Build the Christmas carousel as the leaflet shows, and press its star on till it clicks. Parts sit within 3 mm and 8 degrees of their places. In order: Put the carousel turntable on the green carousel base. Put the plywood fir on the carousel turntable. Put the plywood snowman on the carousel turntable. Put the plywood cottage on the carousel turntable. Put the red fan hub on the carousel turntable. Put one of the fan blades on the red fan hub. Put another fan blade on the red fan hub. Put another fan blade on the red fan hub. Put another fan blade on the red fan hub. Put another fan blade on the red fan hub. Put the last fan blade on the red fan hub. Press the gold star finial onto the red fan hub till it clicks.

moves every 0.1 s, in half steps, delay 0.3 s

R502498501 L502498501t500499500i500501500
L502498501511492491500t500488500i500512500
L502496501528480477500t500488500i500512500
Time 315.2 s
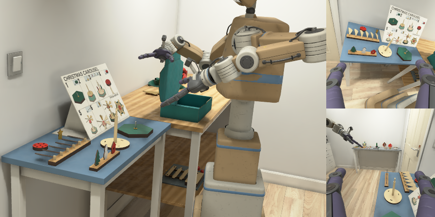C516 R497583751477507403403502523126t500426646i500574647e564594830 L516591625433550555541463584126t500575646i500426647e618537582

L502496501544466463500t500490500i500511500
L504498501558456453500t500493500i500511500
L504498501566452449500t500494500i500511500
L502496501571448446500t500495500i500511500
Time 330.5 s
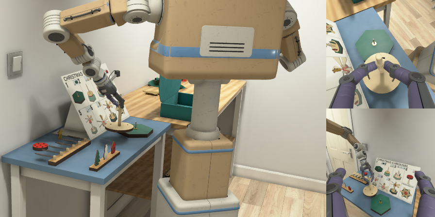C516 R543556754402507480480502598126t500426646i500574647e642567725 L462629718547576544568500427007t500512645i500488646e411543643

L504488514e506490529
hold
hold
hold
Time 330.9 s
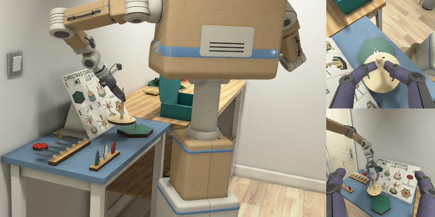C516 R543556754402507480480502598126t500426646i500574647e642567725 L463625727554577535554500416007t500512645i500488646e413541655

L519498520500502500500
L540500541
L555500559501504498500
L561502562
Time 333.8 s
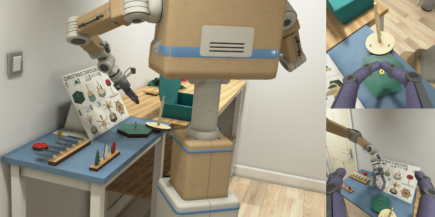C516 R543556754402507480480502598126t500426646i500574647e642568725 L477630742556576534551500414000t500508645i500494646e425549672

hold
hold
hold
Li500503499
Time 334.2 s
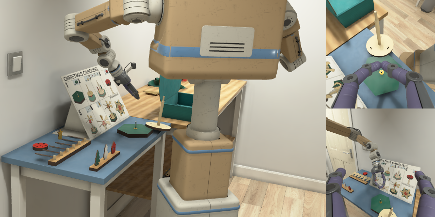C516 R543556754402507480480502598126t500426646i500574647e642568725 L477626742556576533551500414000t500508645i500494646e423546671

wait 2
L520500508499494502500t500499500i500501500
L542502519499486504500t500506501i500493501
L558504528496480505500t500515501i500484501
L567504535496478507500t500517501i500481501e543512544
L571504536496478507500i500486500e551510551
L567502535498478508500t500505500e554518543
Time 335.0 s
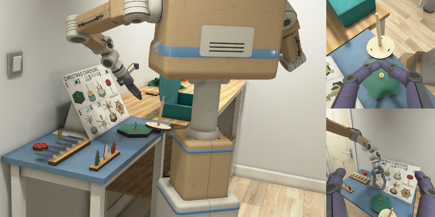C516 R543556754402507480480502598126t500426646i500574647e642568725 L482627744553577535555500417000t500510645i500493646e425548673

L552502528498482506500t500501500i500498500e551526532
L537502517499488504500e542524521
L519500506499494502500e524516509
hold
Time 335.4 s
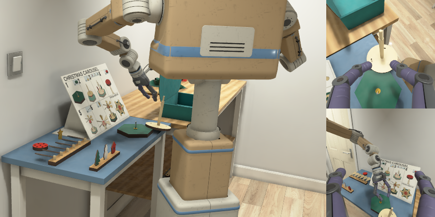C516 R543556754402507480480502598126t500426646i500574647e642568725 L496628752543581541568501427034t500526646i500475647e435551682

L499498498
hold
L501500498
L508514507499498502500
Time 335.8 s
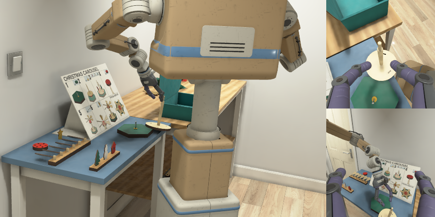C516 R543556754402507480480502598126t500426646i500574647e642568725 L501629755539582542572501431035t500526646i500475647e440554684

L516530515498498501500
L521536519
L520536518
L516532515
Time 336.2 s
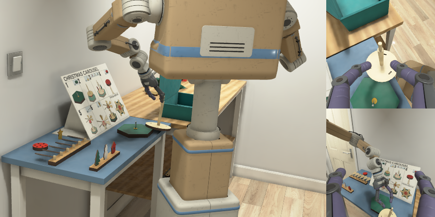C516 R543556754402507480480502598126t500426646i500574647e642568725 L502631757538582542572501431035t500526646i500475647e442555685

L513524512
L507512504
hold
hold
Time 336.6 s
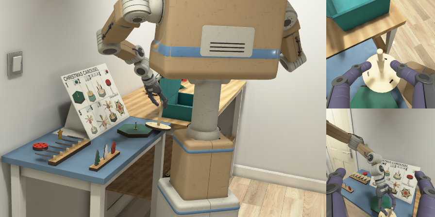C516 R543556754402507480480502598126t500426646i500574647e642568725 L506639761539582541572501431035t500526646i500475647e451559688

hold
L499498498
Lt500494500i500506500
hold
Lt500494500i500506500
Lt500494500i500506500
